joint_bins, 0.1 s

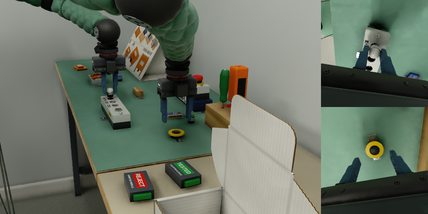R joints 61 77 -89 119 -110 70 -23, 570 -461 67, 0 0 -100, 93 -37 0, 68. L joints 72 16 -101 112 68 -82 -13, 542 -139 83, 0 0 -100, 93 -37 0, 27. Torso joints 845. Base. Camera -188 -1269 498, 61 71 -34, 76 -65 0

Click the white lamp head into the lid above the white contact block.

128 128 128 128 128 128 128 157 127 128 128 127 127 128 128 0 128 128 128 128
